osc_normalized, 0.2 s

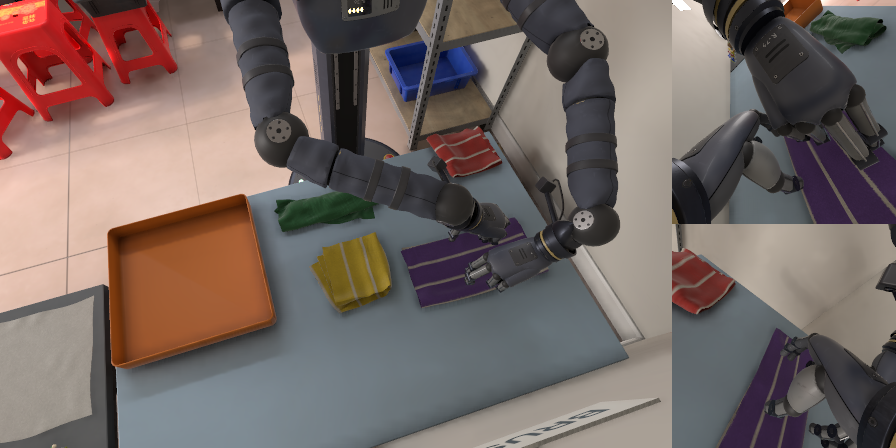R 551 105 69, 0 0 -100, 3 100 0, 75, tips 15 1 124, 24 92 126, 6 92 126, -10 40 66, -21 40 59. L 646 102 69, 0 -1 -100, 3 100 -1, 75, tips 15 -2 124, 24 -91 126, 7 -92 125, -10 -40 66, -21 -39 60. Base. Camera 829 -262 847, -44 10 -89, 28 96 -3

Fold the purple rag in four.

[0.000, -0.001, -0.113, 0.000, 0.000, 0.000, -0.57, 0.000, 0.000, 0.000, 0.000, 0.000, 0.000, 0.000, 0.000, 0.000, 0.000, 0.000, 0.000, 0.000, 0.000, 0.000, 0.000, 0.002, -0.112, 0.000, 0.000, 0.000, -0.56, 0.000, 0.000, 0.000, 0.000, 0.000, 0.000, 0.000, 0.000, 0.000, 0.000, 0.000, 0.000, 0.000, 0.000, 0.000, 0.000, 0.000, 0.000]
